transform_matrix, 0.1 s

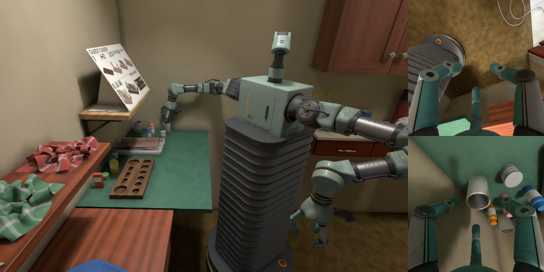R 185 -768 921, 12 -30 -95, 99 -8 15, 69, tips 0 -42 147, 37 22 147, -37 21 146. L 245 415 905, 0 0 -100, 50 87 0, 60, tips 0 38 146, 33 -19 146, -33 -19 146. Base. Camera 857 648 1511, -52 -74 -43, -82 57 4
right matrix: 0.120 0.985 0.120 0.185 0.951 -0.080 -0.297 -0.768 -0.284 0.150 -0.947 0.921; gripper: 0.069; thumb: 0.000 -0.042 0.147; index: 0.037 0.022 0.147; middle: -0.037 0.021 0.146
left matrix: -0.868 0.497 -0.001 0.245 0.497 0.868 0.000 0.415 0.001 -0.001 -1.000 0.905; gripper: 0.060; thumb: 0.000 0.038 0.146; index: 0.033 -0.019 0.146; middle: -0.033 -0.019 0.146
base: 0.000 0.000 0.000

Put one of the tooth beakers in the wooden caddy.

right matrix: 0.120 0.986 0.118 0.186 0.950 -0.079 -0.303 -0.769 -0.289 0.148 -0.946 0.919; gripper: 0.073; thumb: 0.000 -0.044 0.147; middle: -0.039 0.022 0.146
left matrix: -0.867 0.497 0.000 0.245 0.497 0.867 -0.002 0.415 -0.001 -0.002 -1.000 0.905
